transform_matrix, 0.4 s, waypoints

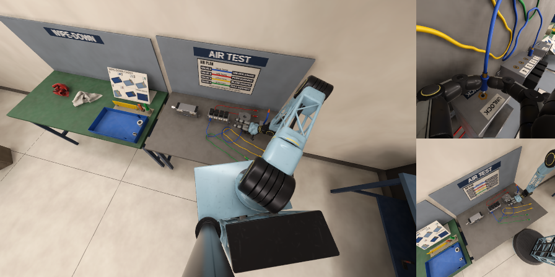R 621 -192 46, 45 60 -66, 23 63 74, 7, tips 0 -19 157, 30 126 155, 0 12 159, -30 123 159. Camera 2 195 1182, 45 -6 -89, -13 -99 0
matrix: -0.863 0.234 0.448 0.621 0.485 0.635 0.602 -0.192 -0.144 0.737 -0.661 0.046; gripper: 0.007; thumb: 0.000 -0.019 0.157; index: 0.030 0.126 0.155; middle: 0.000 0.012 0.159; ring: -0.030 0.123 0.159

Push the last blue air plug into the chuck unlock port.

matrix: -0.869 0.219 0.445 0.631 0.472 0.638 0.608 -0.195 -0.151 0.738 -0.658 0.044; gripper: 0.000; thumb: 0.000 -0.005 0.149; middle: 0.000 -0.010 0.144; ring: -0.030 0.127 0.154
